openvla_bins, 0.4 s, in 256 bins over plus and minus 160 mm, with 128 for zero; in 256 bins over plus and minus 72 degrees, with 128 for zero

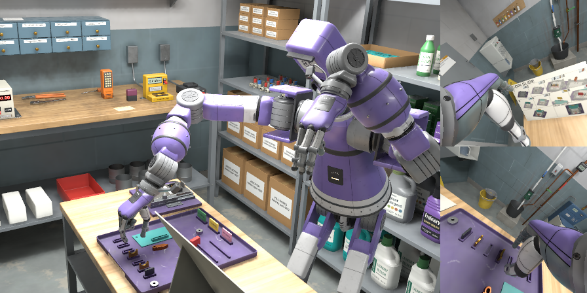R -254 266 1448, -4 94 35, -83 17 -53, 24, tips 15 19 124, 15 74 125, 6 43 74, -10 40 66. L 191 25 1043, -4 94 35, 57 -27 78, 96, tips 15 12 123, 21 -106 124, 4 -106 125, -13 -107 122. Base. Camera 834, 4 -94 -35

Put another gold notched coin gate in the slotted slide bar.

126 139 122 128 128 128 64 128 128 128 128 128 128 128 128 128 128 128 128 128 128 128 128 128 128 255 128 128 128 128 128 128 128 128 128 128 128 128 128 128 128
